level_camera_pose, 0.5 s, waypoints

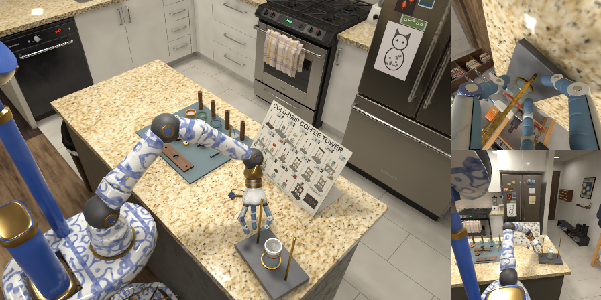R 104 1075 743, 4 77 -64, 84 32 44, 52, tips 0 -38 146, 33 19 146, -20 17 144. Base. Camera 1163, 0 68 73, 100 0 0
R526769436504577436584532544052t500500500i500500500m500500500 B500500500

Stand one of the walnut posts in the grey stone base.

R525761451506579440578534553050t500505500i496498500m492499503
